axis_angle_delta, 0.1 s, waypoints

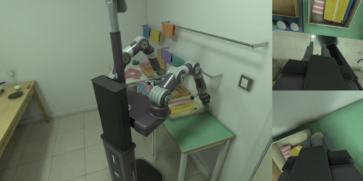R 595 -281 96, 25 -22 -94, -66 -75 0, 43. L 387 66 192, 0 -1 -100, -55 -84 1, 30. Base. Camera -569 -632 927, 61 61 -50, 68 -73 -6

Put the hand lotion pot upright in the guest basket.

right position: 2.8 3.8 0.0; rotation: -0.03 -0.05 1.00 2.8; gripper: 3.9
left position: 0.0 0.0 0.0; rotation: 0.66 -0.67 -0.34 0.5
base: 0.0 0.0 0.0
